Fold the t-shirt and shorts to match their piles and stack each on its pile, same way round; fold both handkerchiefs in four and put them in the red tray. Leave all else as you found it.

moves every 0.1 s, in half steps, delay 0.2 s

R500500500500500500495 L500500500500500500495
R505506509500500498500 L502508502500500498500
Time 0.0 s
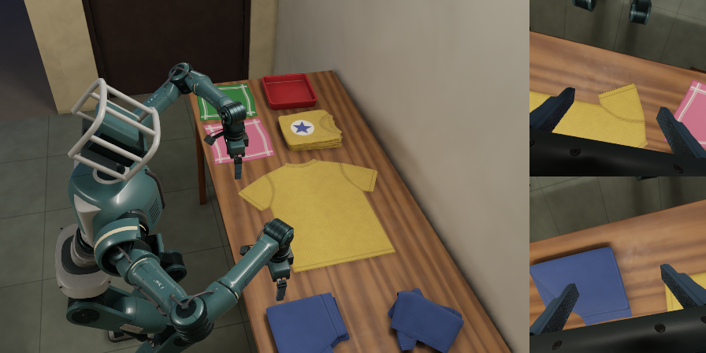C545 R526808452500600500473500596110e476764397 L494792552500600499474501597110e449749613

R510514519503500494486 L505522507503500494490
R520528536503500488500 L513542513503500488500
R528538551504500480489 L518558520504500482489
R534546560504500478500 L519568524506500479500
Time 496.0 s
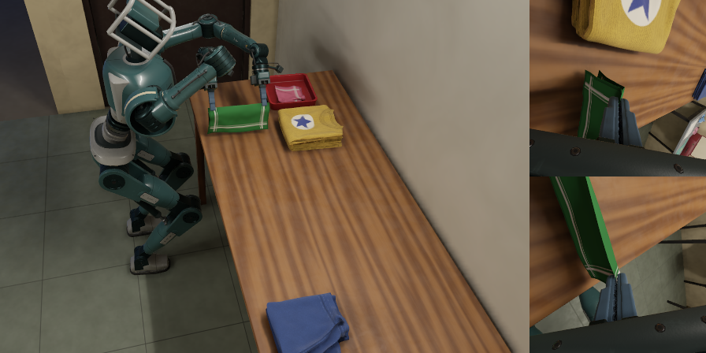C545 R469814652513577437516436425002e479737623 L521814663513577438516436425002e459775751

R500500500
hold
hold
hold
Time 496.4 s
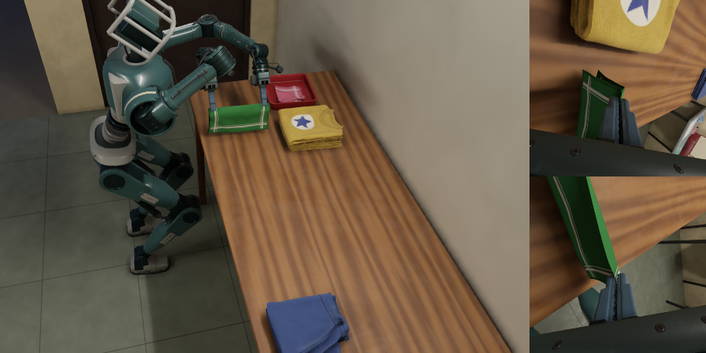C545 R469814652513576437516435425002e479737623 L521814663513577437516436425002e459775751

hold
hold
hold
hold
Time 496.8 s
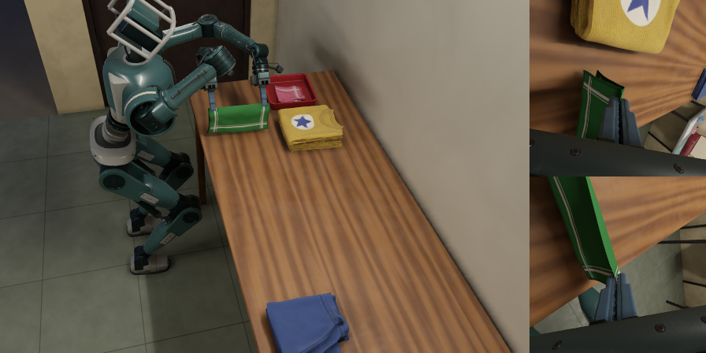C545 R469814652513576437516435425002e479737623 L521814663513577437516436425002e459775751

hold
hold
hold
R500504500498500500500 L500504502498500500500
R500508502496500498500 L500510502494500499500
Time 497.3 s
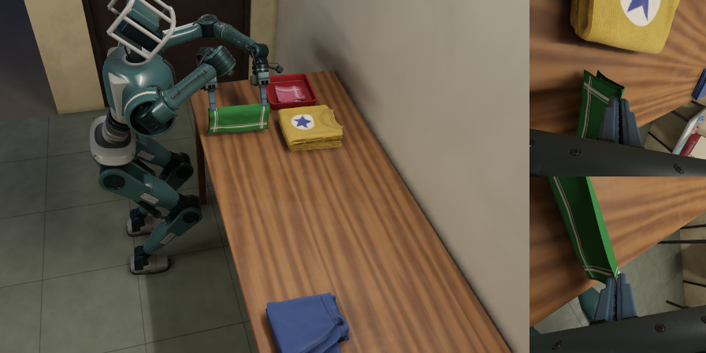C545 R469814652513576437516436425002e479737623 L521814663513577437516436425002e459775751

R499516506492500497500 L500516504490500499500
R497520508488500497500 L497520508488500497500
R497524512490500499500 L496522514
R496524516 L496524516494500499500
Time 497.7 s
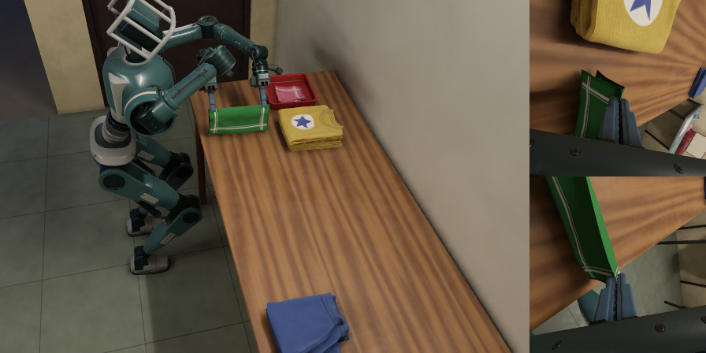C545 R469817653514573433515431429002e479739628 L521817664514573433515431429002e458779753

R496524520 L496524518
R494524521498500500500 L494524519
R494522521 L494522521
R496522520 L494522521
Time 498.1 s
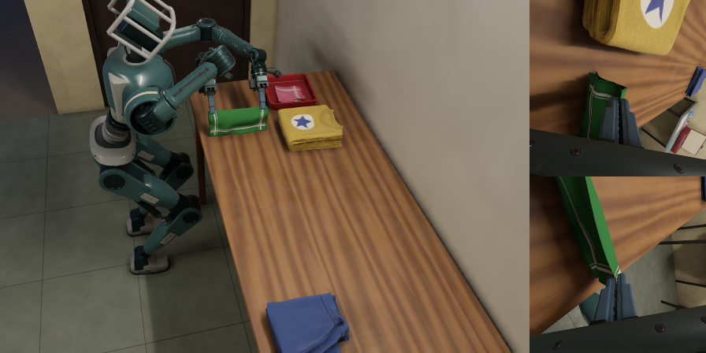C545 R468822656514571431515430430002e479742633 L520821667514571431515430431002e456782756

R496522520 L496524522
R494524521 L496524522
R494524521 L494522521
R496522522 L494522521
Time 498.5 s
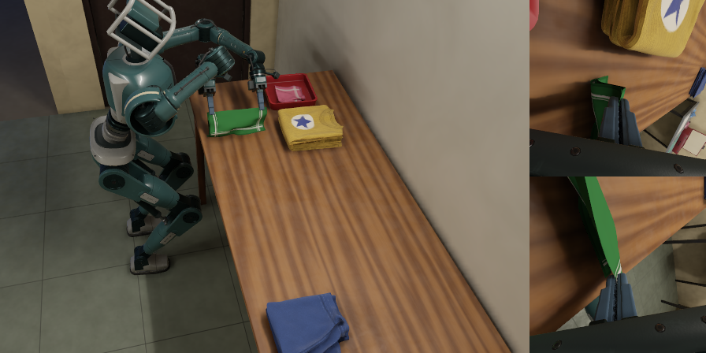C545 R467826661514571431515429431002e478746638 L519826672514571431515430431002e454785759

R496522522 L494522519
R496520522 L496520522
R494520521 L495520524
R493520523 L493520523
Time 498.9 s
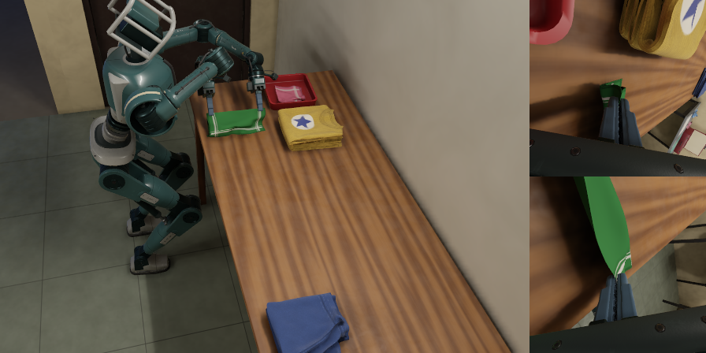C545 R466831665514571431514429431002e477750644 L517831676514571431515430431002e451788762

R493518523 L493520523
R493518523 L493518523
R493518523 L493516523
R496516522 L494514521
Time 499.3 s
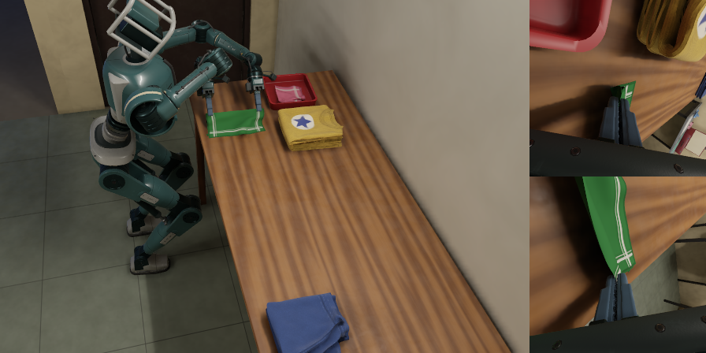C545 R465835670514571431515429431002e475754648 L516835681514571431515430431002e449790765

R496512518 L496512518
R496510516e501520508 L496510516
R497506512e506520503 L497508512
R497504508e506516501 L497506506
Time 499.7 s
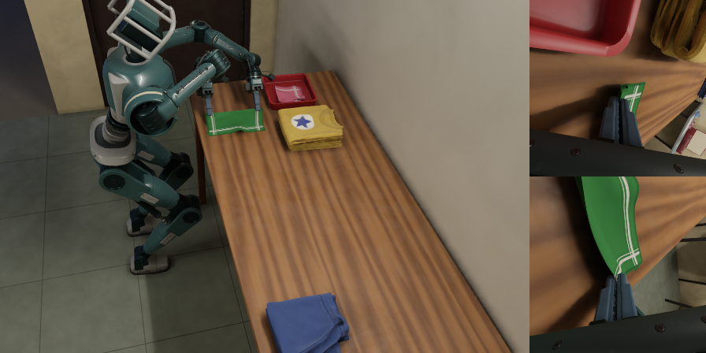C545 R464838675514571431514429431002e474758652 L515838685514571431515430431002e446792767

Re504508498 L500502502
hold
hold
hold
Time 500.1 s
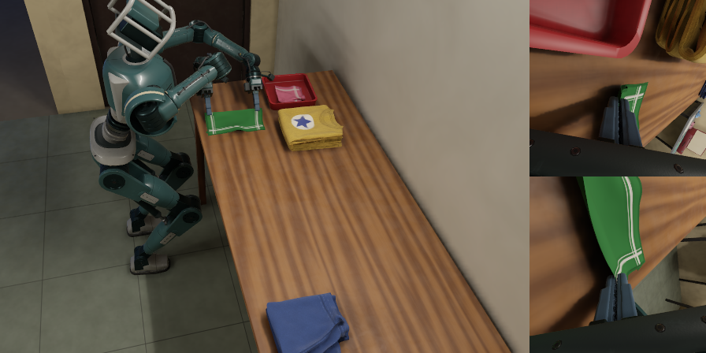C545 R463839676514571431514429431002e475761653 L515839687514571431515430431002e445792768

R503496494 L500494496
R503488488 L503488488
R506480479 L506480479
R507474471502500500500 L507474471
R508470467 L510468467
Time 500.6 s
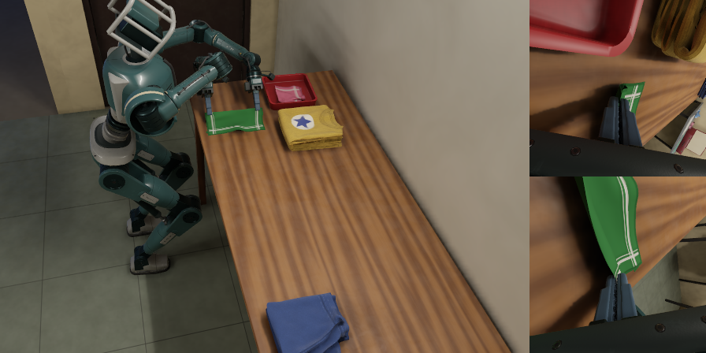C545 R464837674514571431515429431002e476759651 L515837684514571431515430431002e447791767

R508466465 L510466465502500500500
R510466463500500500500 L510468465
R510468463502500500500 L508468463502500500500
R508468465 L508468465504500500500
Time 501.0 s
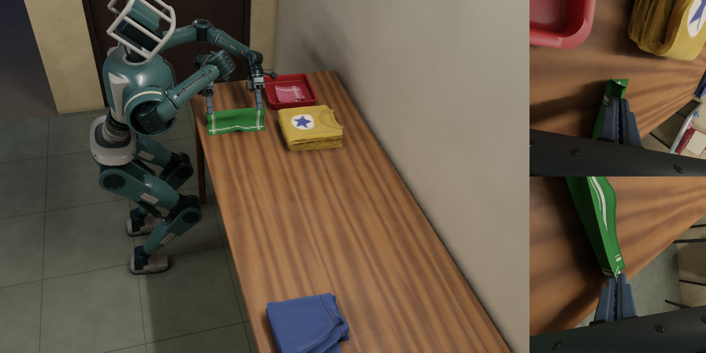C545 R465831667514572432515430430002e478754645 L517831678514572432515430430002e450788764

R508466465504500502500 L510466465504500500500
R510466465504500502500 L510466465504500500500
R510468463504500500500e499460454 L510466463504500500500
R508468463504500500500e489452456 L510468463506500501500
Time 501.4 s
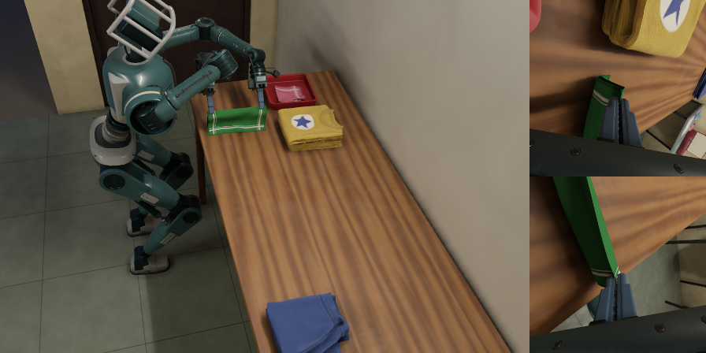C545 R467824660514574434515433428002e481748636 L519824671514574434515432428002e454784759

R510470463506500501500e491456451 L510470461506498501500
R510474461506500503500 L510474461506498501500
R510478461508500503500 L510478461508500501500
R510480465508500503500 L510482465508500501500
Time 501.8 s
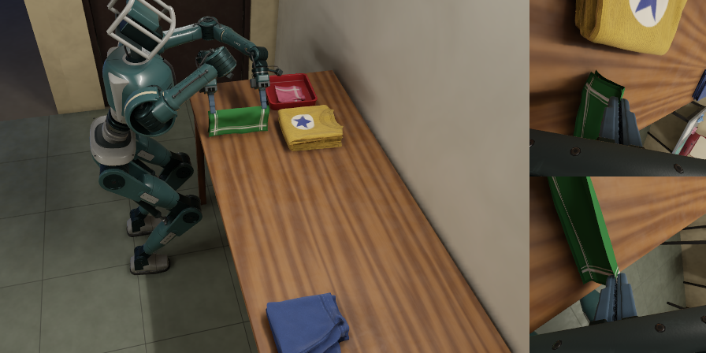C545 R469817652513577437516436425002e480739625 L521817662513576437516435425002e459778751

R508484469508500501500 L510486469508500501500
R505490476 L507490477506500501500
R504494484502500500500 L504494484504500500500
hold
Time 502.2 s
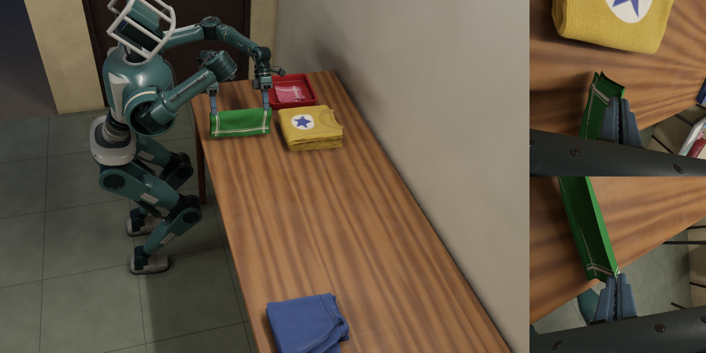C545 R471814644513580442517441421002e481735612 L523813655512580442517440421002e463773741

hold
R500500500 L500500500
hold
hold
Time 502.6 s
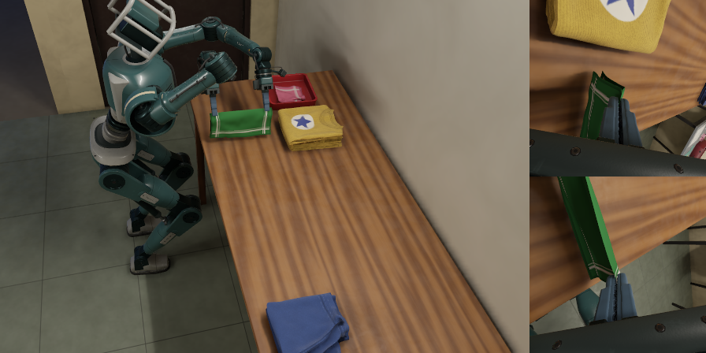C545 R471813643512581442517441421002e481735610 L523813654512581442517441421002e464772740

hold
hold
hold
hold
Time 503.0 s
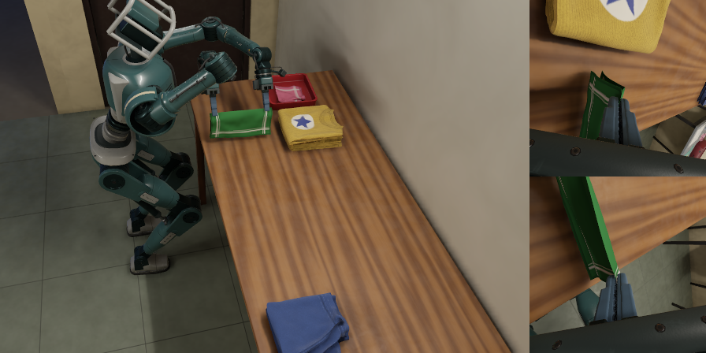C545 R471813643512581442517441421002e481735610 L523813654512581442517441421002e464772740

hold
hold
hold
hold
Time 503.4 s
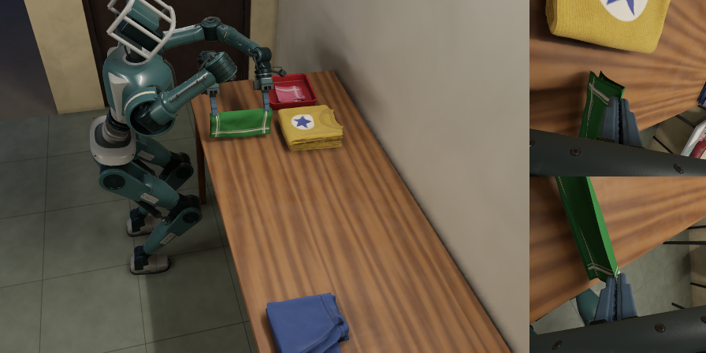C545 R471813643512581442517441421002e481735610 L523813654512581442517441421002e464772740

hold
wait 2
R499498508504500500500 L499498508502500502500
R496496516506500503500 L496496516506500503500
R493492527510500503500 L493492529510500501500
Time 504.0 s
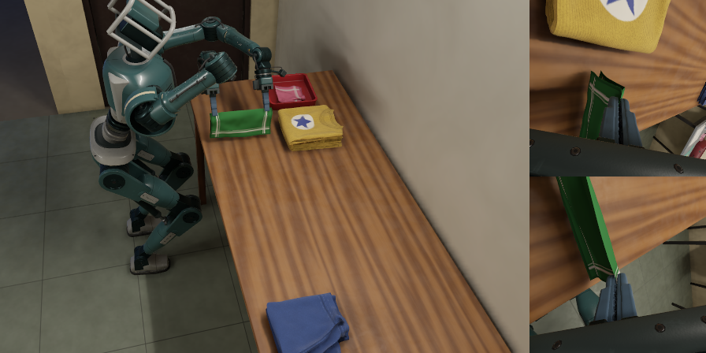C545 R471813643512581442517441421002e481735610 L523813654512581442517441421002e464772740

R487490541514500504500 L487490543514498504500
R484488555518498504500 L486486557518498504500
R483486562520498504500 L483484564522498504500
R483488566524498505500 L482486570523498507500
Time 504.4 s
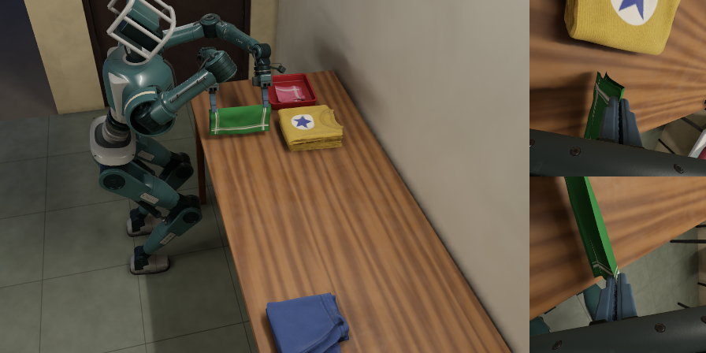C545 R470812649511585448518447417002e481735611 L522812660511584448518446418002e462770743

R482490570526498505500 L480488574523498507500
R482494572525498507500 L479492576523498507500
R480498574525498507500 L479496578527498507500
R480502574531498508500 L481502578531498508500e483468510
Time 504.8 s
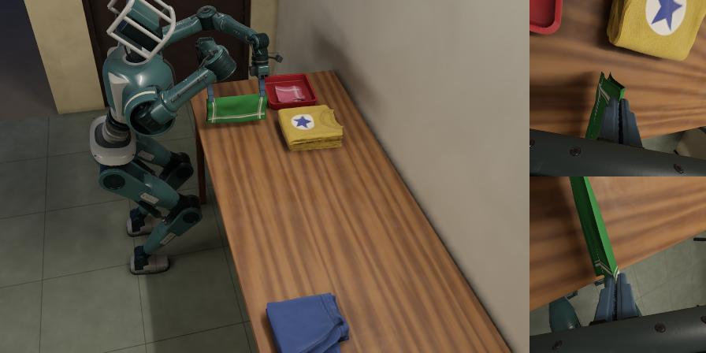C545 R467809663509592462521461410002e480735615 L518809674509592462521461410002e459764748

R481502576535498508500 L479502578535500510500
R481502576537498510500 L479500578537498510500
R481502576537498510500 L479500580537498510500
R481500576537498508500 L479500580535498510500
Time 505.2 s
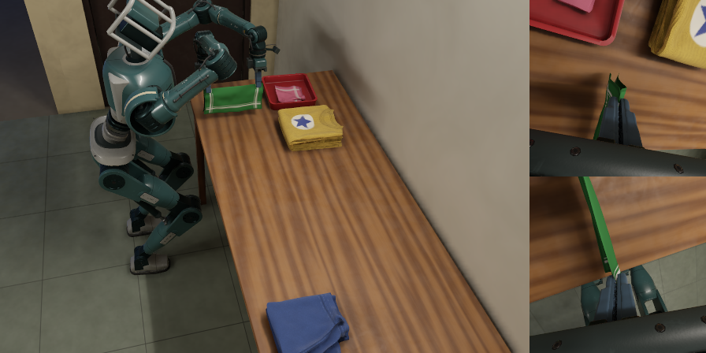C545 R462809679504598483523482404002e481737619 L514809691504598483524482404002e455758751

R481500576537498508500 L479500580535498510500
R481500578537498508500 L479498580537498510500
R479500578535498510500e507516513 L479498580537498510500
R479500578535498510500 L479498580535498508500
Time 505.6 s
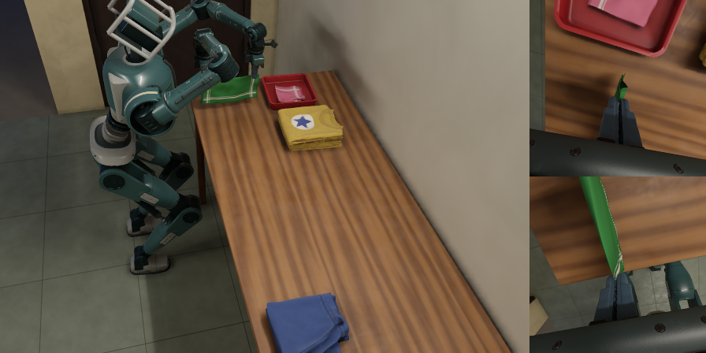C545 R458809695498600509525509404002e483741620 L509809708497600509525509404002e452754752

R481500578533498508500 L479498580533498508500
R481504578531498508500 L479502580531498510500
R479508578531498508500 L479506580529500509500
R481510576531498508500 L479510580529500509500
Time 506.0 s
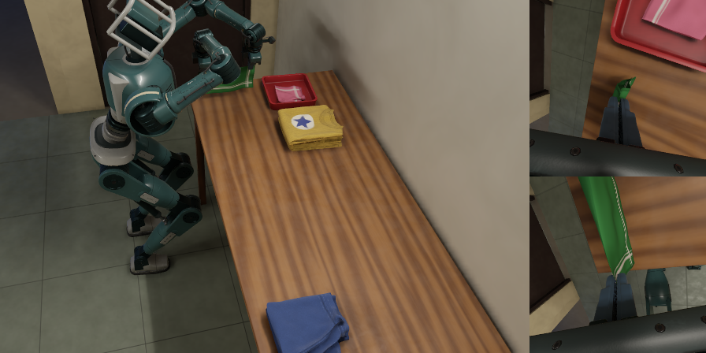C545 R454808711491594533525534409002e484745624 L505808725491594534525535410002e450751753

R481512576529498507500 L479512578529498509500e489496511
R481516576529500507500 L479514576529498509500e491496509
R481518576529500507500 L481516576527498507500
R482522574523500507500 L482520574521500506500
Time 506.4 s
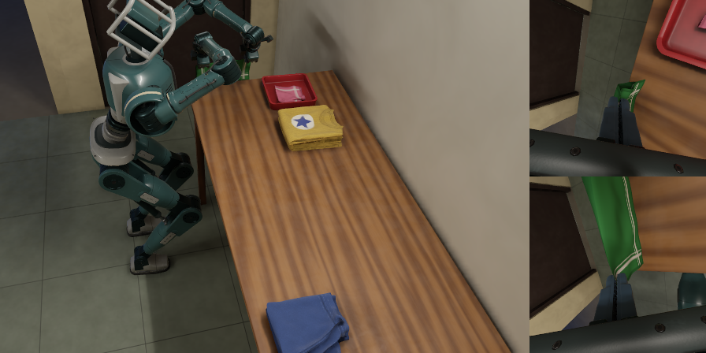C545 R450810728485584552523554419002e484751631 L501810742485584553523555419002e448750756

R484526569516500504500 L482524568515500506500
R488530553512500503500 L486530553512500503500
R492534533508500503500 L490534533508500501500
R498536514504500500500 L496534514
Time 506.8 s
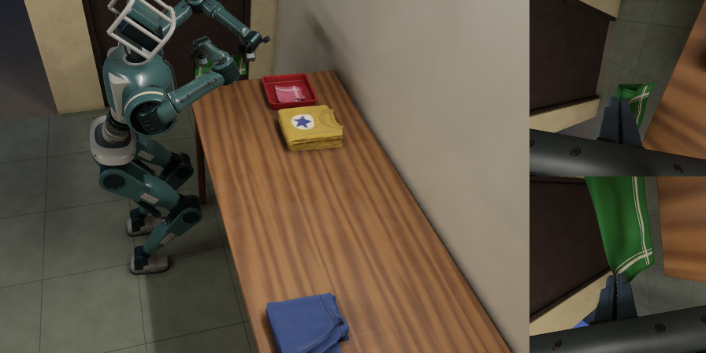C545 R446814743481573565520568429002e483757640 L497814758481573565520568429002e445752760

R500534502 L500530502502500500500
R500526496 L500524496
R502518496 L500518496
hold
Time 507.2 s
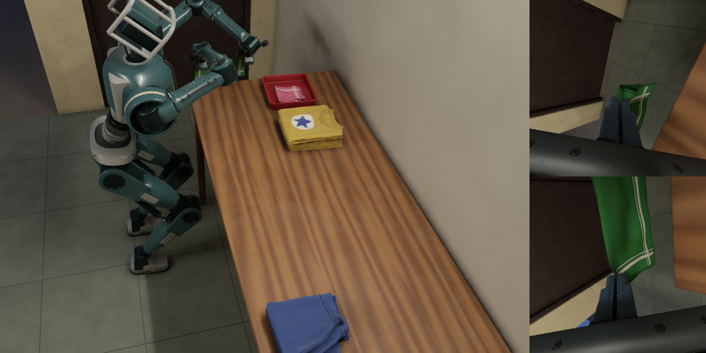C545 R445821748480571568520571432002e482762644 L496821762480571568520571432002e446755762

R500502500
hold
hold
hold
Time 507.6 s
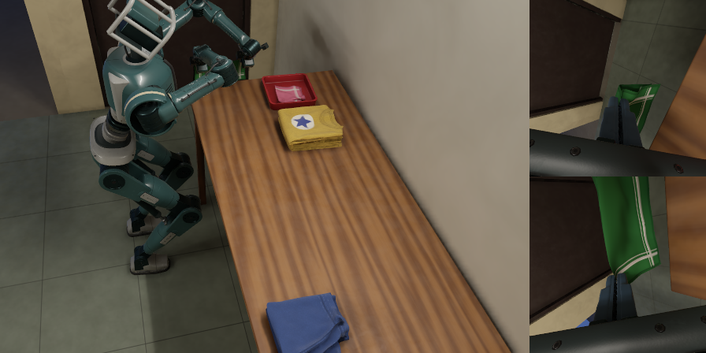C545 R445824747480571568520570432002e482763644 L496824762480571568520571432002e447756761

hold
hold
hold
hold
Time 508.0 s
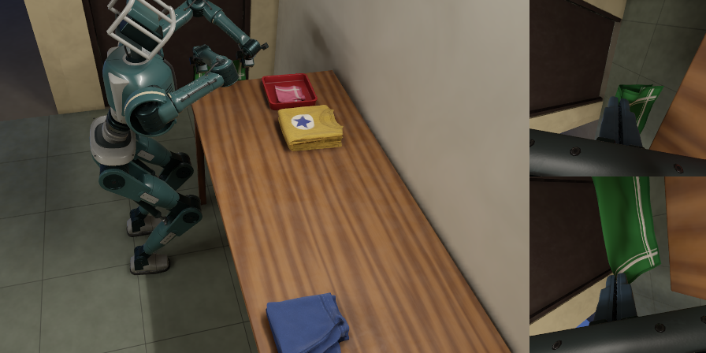C545 R445824747480571568520570432002e482763644 L496824762480571568520571432002e447756761

hold
hold
hold
hold
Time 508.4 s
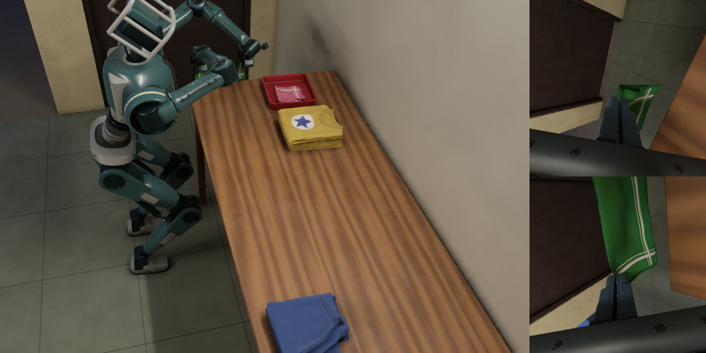C545 R445824747480571568520570432002e482763644 L496824762480571568520571432002e447756761

hold
hold
hold
hold
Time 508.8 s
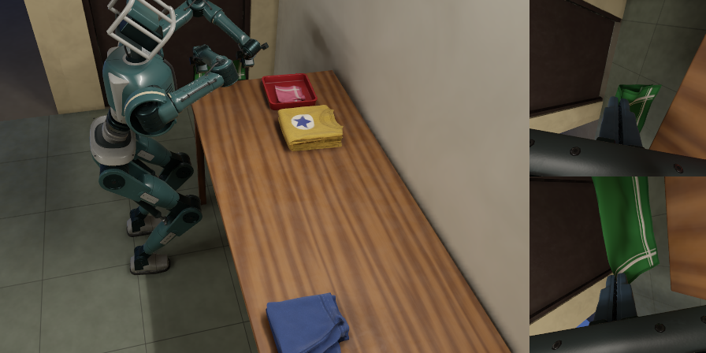C545 R445824747480571568520570432002e482763644 L496824762480571568520571432002e447756761

hold
hold
R500502496 L502504496
R503506492 L503506494
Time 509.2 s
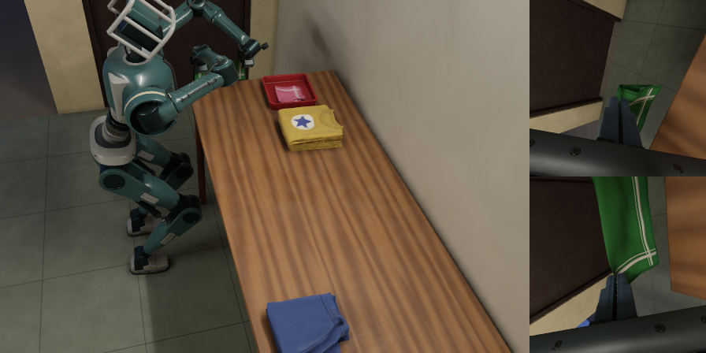C545 R445824747480571568520570432002e482763644 L496824762480571568520571432002e447756761

R505510489502500500500 L503510488
R506512483 L504512482
R505510474 L507510475
R507506471 L508506469
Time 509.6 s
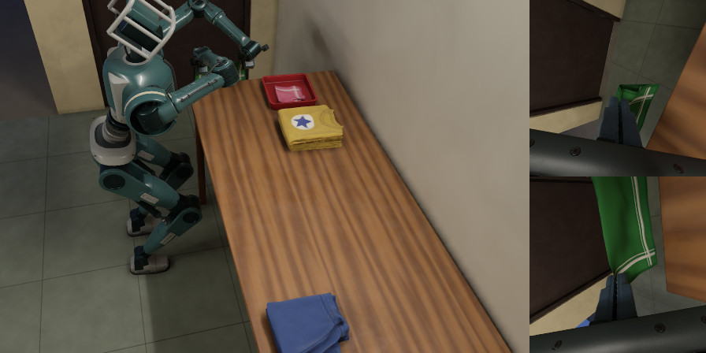C545 R446825746480571568520571432002e483763643 L496825760480571568520571432002e448757761

R510504467 L508502467
R510502465 L510502465
R510502465 L510502465
R510504465 L510504465
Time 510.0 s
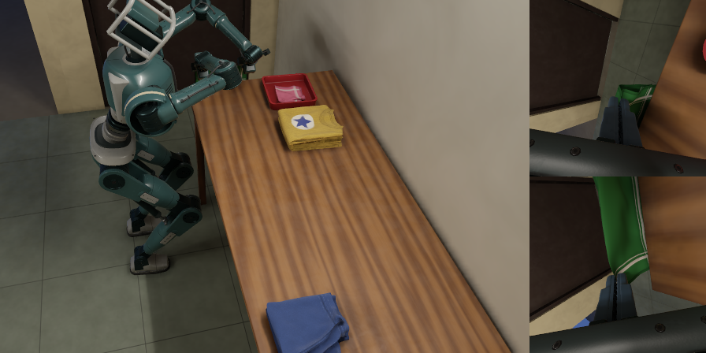C545 R447826739480570568520571432002e485761638 L498826754480571568520571432002e451758757

R510506463500498500500e509490471 L508504465
R508506463 L508506467500498500500
R508508465 L508508467
R508510465498498500500 L508510467500498500500
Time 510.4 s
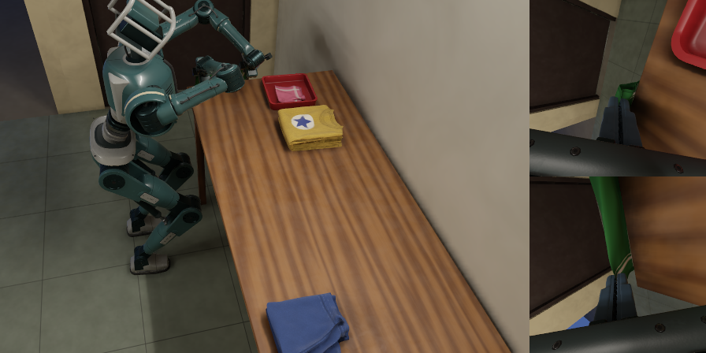C545 R449827731480570568521571433002e488760632 L500827746480571568520571432002e455759752

R508512463 L508510467
R508512463500498500500 L508512469500498500500
R510512465 L508512469
R510514467500498500500 L508514469500498500500
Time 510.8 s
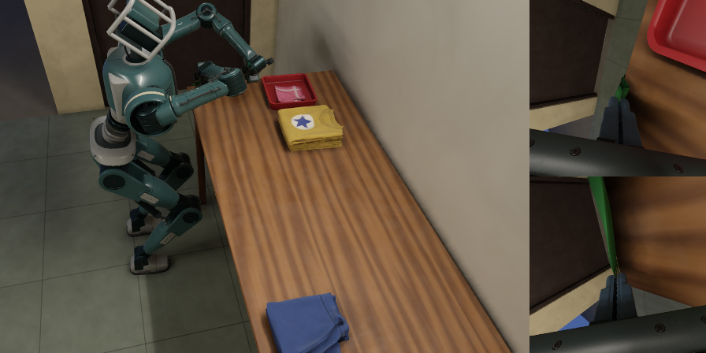C545 R451829723479571567521571432002e490759625 L501829739479571567521571432002e458761747

R508516467500496500500e507502473 L507514471e515508472
R508516465e507500473 L507516471500498500500e513508471
R508514465500498500500 L507514471500496500500
R508514465500498500500 L508514469
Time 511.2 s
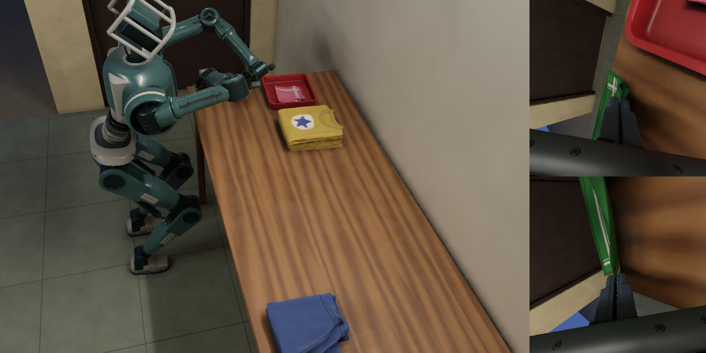C545 R453833716478571567523571433002e492761619 L503832732478571567522571433002e461764742

R510514465500496500500 L508514469500498500500
R510514465 L507512471502498498500
R510512465500496500500 L507512473502496498500
R508512467e501492474 L507512473
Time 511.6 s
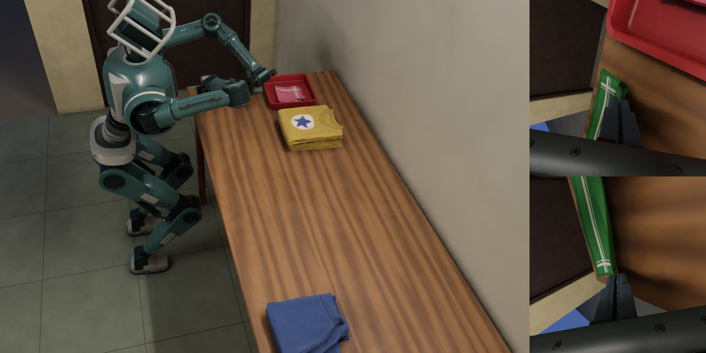C545 R454835709477570567524571434002e494762612 L504835726476571567523571433002e464766736

R510510469500498500500e498490478 L507510475500498500500
R507510473498498500500e498492482 L507510477500498500500
R507508477 L504508480
R506506483500498500500 L504506484500498500500
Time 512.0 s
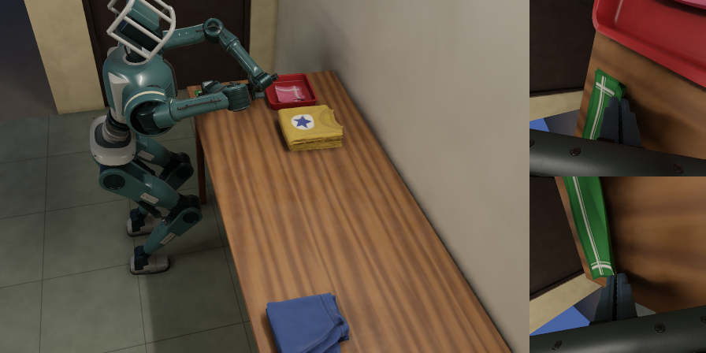C545 R456838702476571566525571434002e494761606 L506837720476571567525571434002e466769730

R504504486 L503504488
R501504492
R500502496 L500500498
hold
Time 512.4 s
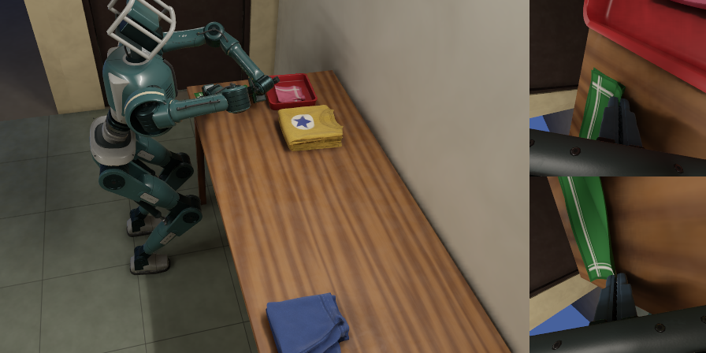C545 R457839698475571566526571434002e494761603 L506839717475571566526571434002e467771727

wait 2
R500500498 L500502498
R502502496 L503502494
R503502494 L503504494
R503502494500500500512 L503502494500500500512
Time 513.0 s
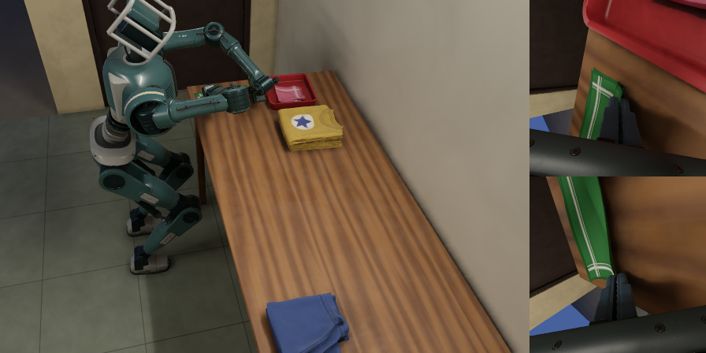C545 R457839698475571566526571434002e494761602 L506839717475571566526571434002e467772726

hold
hold
R500498500
R500498500500500500508 L500500498500500500508
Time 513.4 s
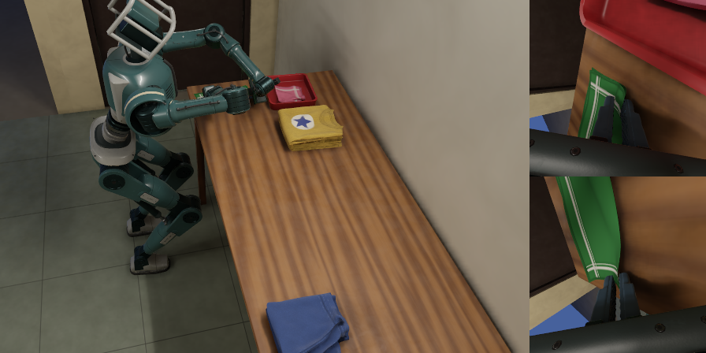C545 R458839697475571566526571434012e494761601 L507839716475571566526571434014e467772725

R500498498 L500498498
R502498496 L500496496
R503496494 L502494496
R503492492e499496488 L503492492
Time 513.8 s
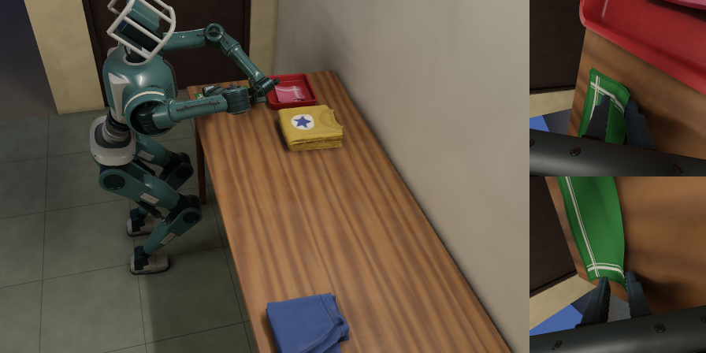C545 R458839697475571566526571434022e494761601 L507839715475571566526571434022e468772725

R503488488e498498482 L505488489
R506484487e499500474 L506484485
R506480483e495492471 L508480483
R506478479 L508478481
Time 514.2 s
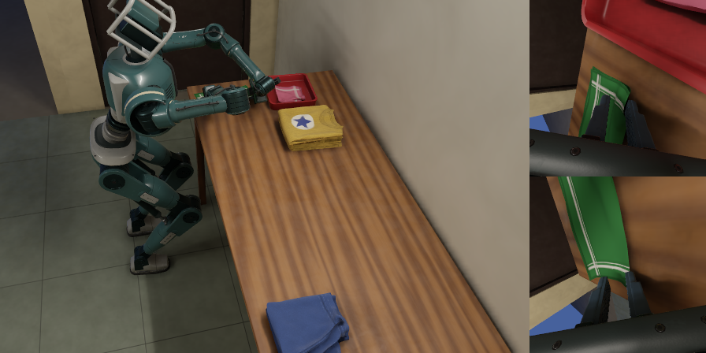C545 R458838695475571566526571434022e494760598 L508837714475571566526571434022e468772724

R506478479 L508478479
R508476479500498502500 L508478479
R508480481 L508478481
R506484485 L506482485
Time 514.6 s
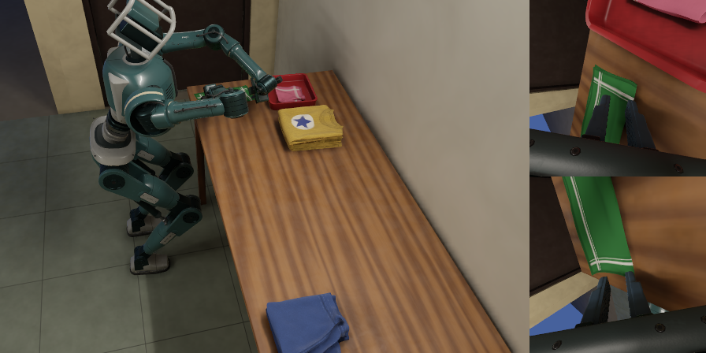C545 R460832690475571566526571434022e492758590 L509833709475571566526571434022e468770719

R501490490 L503490490
hold
hold
hold
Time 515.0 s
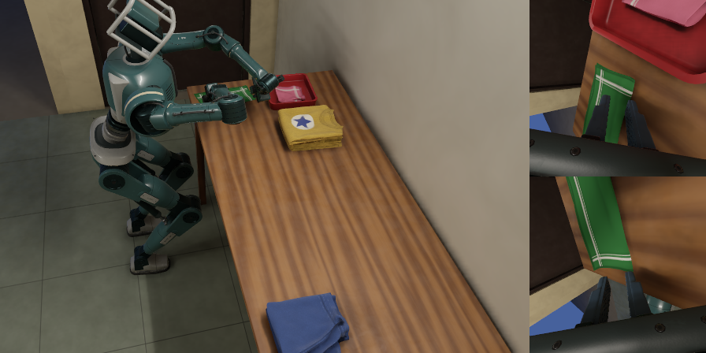C545 R461830688474571566526571434022e492759586 L510829707475571566526571434022e468770716

hold
R502500502498502500500 L498500504498498500500
R504498502496504500500 L497498508498496498500
R504494500494508501500 L496494516497494494500
R504492500490512503504 L492492521493492491504e494474534
R506490503486514502500 L487490527491488489500e487466545
